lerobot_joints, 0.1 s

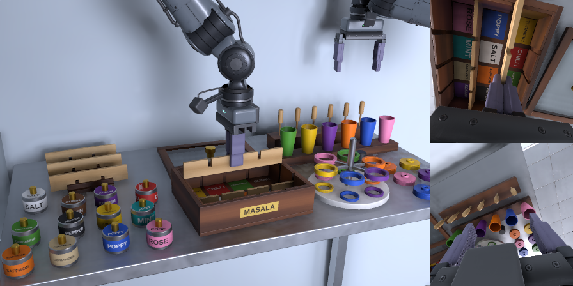R joints 10 1 -44 105 21 -112 24, 377 -5 217, 0 0 -100, 0 -100 0, 94. L joints 3 82 -82 125 -15 -42 25, 86 353 90, 0 0 -100, 96 28 0, 5. Torso joints 756. Base. Camera -786 469 479, 92 -8 -37, -8 -100 0
{"right_j1.pos": 9.6, "right_j2.pos": 1.5, "right_j3.pos": -44.4, "right_j4.pos": 104.6, "right_j5.pos": 21.2, "right_j6.pos": -111.9, "right_j7.pos": 24.1, "right_grip.pos": 100, "left_j1.pos": 2.7, "left_j2.pos": 81.7, "left_j3.pos": -81.8, "left_j4.pos": 125.0, "left_j5.pos": -14.7, "left_j6.pos": -42.4, "left_j7.pos": 25.4, "left_grip.pos": 6, "t1.pos": 755.5, "forward.pos": 0.0, "left.pos": 0.0, "turn_left.pos": 0.0}

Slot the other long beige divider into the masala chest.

{"right_j1.pos": 9.6, "right_j2.pos": 1.5, "right_j3.pos": -44.5, "right_j4.pos": 104.7, "right_j5.pos": 21.2, "right_j6.pos": -111.9, "right_j7.pos": 24.1, "right_grip.pos": 100, "left_j1.pos": 2.2, "left_j2.pos": 81.6, "left_j3.pos": -82.2, "left_j4.pos": 125.0, "left_j5.pos": -13.8, "left_j6.pos": -42.6, "left_j7.pos": 24.8, "left_grip.pos": 0, "t1.pos": 755.3, "forward.pos": -0.2, "left.pos": -0.1, "turn_left.pos": 0.0}
